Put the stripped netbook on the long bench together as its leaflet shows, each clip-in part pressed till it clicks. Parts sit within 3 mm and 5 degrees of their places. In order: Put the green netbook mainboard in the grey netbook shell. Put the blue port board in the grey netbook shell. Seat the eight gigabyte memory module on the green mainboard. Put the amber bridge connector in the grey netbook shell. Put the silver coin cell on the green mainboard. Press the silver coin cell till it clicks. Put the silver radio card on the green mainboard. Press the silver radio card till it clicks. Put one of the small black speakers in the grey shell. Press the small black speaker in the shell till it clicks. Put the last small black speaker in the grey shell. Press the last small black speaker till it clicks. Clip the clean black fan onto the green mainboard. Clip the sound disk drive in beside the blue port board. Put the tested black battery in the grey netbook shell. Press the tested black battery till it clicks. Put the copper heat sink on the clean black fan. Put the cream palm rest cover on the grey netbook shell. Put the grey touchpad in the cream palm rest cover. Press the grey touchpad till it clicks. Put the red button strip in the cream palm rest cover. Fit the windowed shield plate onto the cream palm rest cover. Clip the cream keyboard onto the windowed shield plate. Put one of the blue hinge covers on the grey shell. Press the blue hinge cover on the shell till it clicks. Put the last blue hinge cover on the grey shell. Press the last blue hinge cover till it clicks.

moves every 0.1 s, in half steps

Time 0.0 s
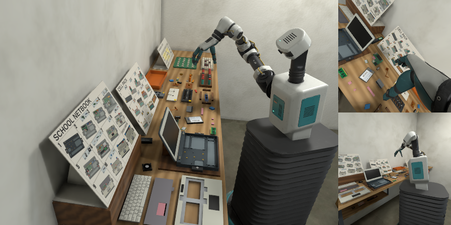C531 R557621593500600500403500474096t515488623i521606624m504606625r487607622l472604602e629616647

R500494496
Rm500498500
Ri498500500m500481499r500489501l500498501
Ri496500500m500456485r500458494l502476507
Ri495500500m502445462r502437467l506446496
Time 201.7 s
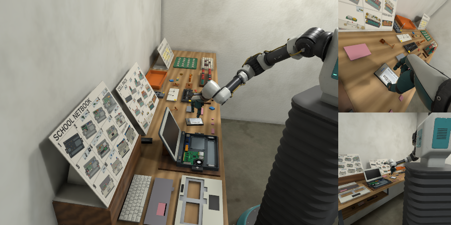C531 R547687564500600500459500591032t515514625i515579626m506543569r490540561l479539555e625618582

R498494398500442500500
R498496443500466500500
R499500479
hold
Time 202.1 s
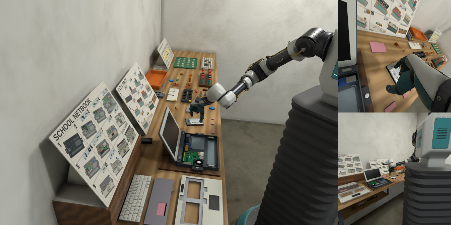C531 R547687554500600500441500581039t515510625i515584626m506544574r490540566l479539560e629625577

hold
hold
R500496506500508500500t500492500i500508500
R501498519500520500500t500490500i500509500
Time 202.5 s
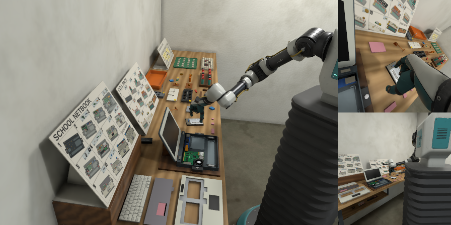C531 R546687555500600499443500582045t515506625i515588626m506544574r490540566l479539560e629625577

R501498536500534500500
R501498549502544499500i500503500
R502498557502550499500
R502500557502552499500
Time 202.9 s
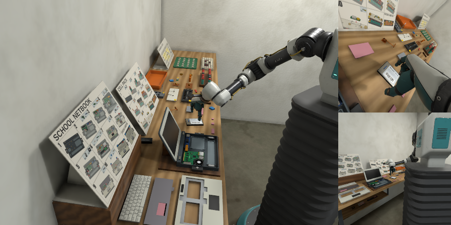C531 R547687564500600500469500595053t515500625i515593626m506544574r490540566l479539560e626623578

R503508548500546500500
R502514535500534500500
R501510519500520500500
hold
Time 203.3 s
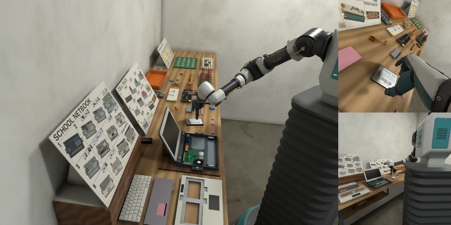C531 R547690571500600500488500599053t515500625i515593626m506544574r490540566l479539560e623623576

hold
hold
R503514503502502499500
R502530506502504499500
R502550506
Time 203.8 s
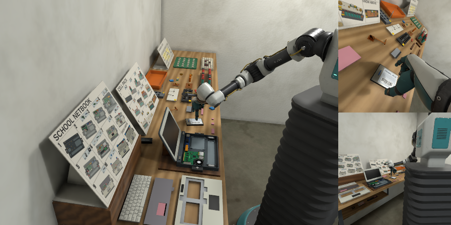C531 R547691571500600500490500599053t515500625i515593626m506544574r490540566l479539560e624626574

R501554502
R502550499
R501536497
R499518498
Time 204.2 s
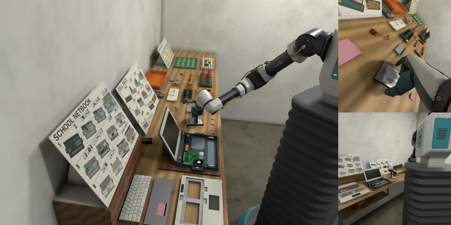C531 R547702572501600500491500600053t515500625i515593626m506544574r490540566l479539560e625633567

hold
hold
hold
R501496497501502502500t500505500i500495500
R501494497t500501500i500499500
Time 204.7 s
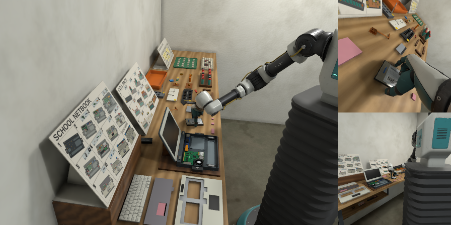C531 R547703572500600500492500600050t515502625i515591626m506544574r490540566l479539560e626633566

Rt500506500i500495500m500500498r500501499l500500499
R501496497t500504500m500499500r500501500l500501500
Rm500500501l500500501
Rt500499500i500501500m500500501r500500501l500500501
Rt500503500i500496500m500500499r500499500l500500499
Rt500508500i501491500m500500497r500500497l500500497
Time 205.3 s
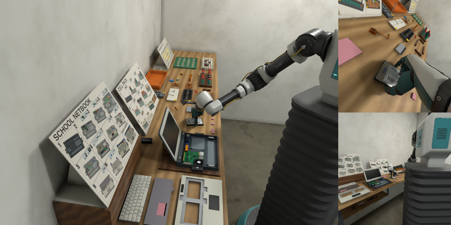C531 R547703572500600500492499600045t515505625i515588626m506543574r490540566l479539559e626633566

Rt501511500i501488500m500500497l501500497
R501496497t501514500i501486500m500500497r500500497l501501497
Rt501515500i501486500m500500497r500500497
Rt501517499i501484499m500500497l500500498
